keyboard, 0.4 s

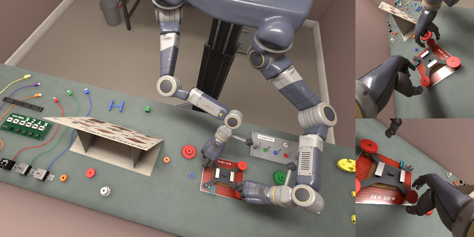R 183 873 256, -5 100 2, -57 -1 -82, 60, tips 15 8 125, 24 84 126, 6 84 125, -10 42 59, -22 40 54. L 302 807 105, 0 100 0, 95 0 -30, 35, tips 14 -13 124, 15 -81 125, 6 -44 74, -10 -40 66, -21 -39 59. Base. Camera 921, 3 88 47, 100 -3 0

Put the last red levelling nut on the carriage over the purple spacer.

R> r2 z2 thumb 0 1 0 index -1 0 0 ring 0 0 2 little 0 -1 3 L> x1
